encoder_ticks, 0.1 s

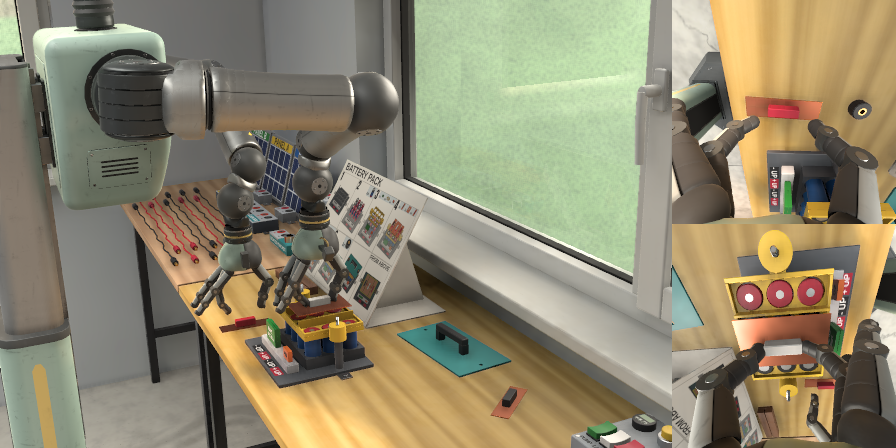R joints 86 9 -112 101 -69 -8 2, 419 0 121, 0 0 -100, -100 0 0, 39, tips 0 -30 145, 23 87 141, 0 27 146, -23 78 145. L joints 79 42 -125 123 -56 -29 -17, 320 199 51, 0 -1 -100, 100 -4 0, 56, tips 0 38 145, 23 -103 129, 0 -36 147, -23 -103 129. Torso joints 799. Base. Camera -125 -1478 754, 35 89 -29, 92 -38 -4
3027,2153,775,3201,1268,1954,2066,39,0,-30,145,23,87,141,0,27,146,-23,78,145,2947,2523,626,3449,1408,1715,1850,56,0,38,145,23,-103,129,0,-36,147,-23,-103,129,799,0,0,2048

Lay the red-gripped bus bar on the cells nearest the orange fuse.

3023,2151,773,3196,1271,1951,2063,24,0,-19,142,23,89,140,0,10,141,-23,78,145,2938,2521,624,3440,1416,1711,1842,57,0,38,145,23,-102,129,0,-37,147,-23,-103,129,799,0,0,2048
